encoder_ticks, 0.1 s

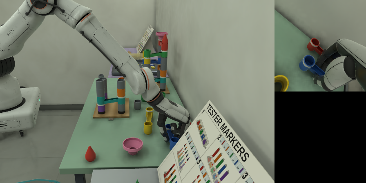R joints 27 43 93 46 17 -69, 715 -267 27, 0 0 -100, 99 -15 0, 17, tips 22 47 176, 34 86 178, 9 85 178, -14 57 90, -30 57 81. Torso joints 528. Base. Camera 359 -988 556, 26 89 -38, 96 -28 0
2359,2532,3102,2573,2240,1264,17,22,47,176,34,86,178,9,85,178,-14,57,90,-30,57,81,528,0,0,2048

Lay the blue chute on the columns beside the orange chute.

2358,2526,3103,2558,2243,1278,2,22,60,173,32,79,176,8,77,175,-14,57,86,-29,58,78,528,0,0,2048
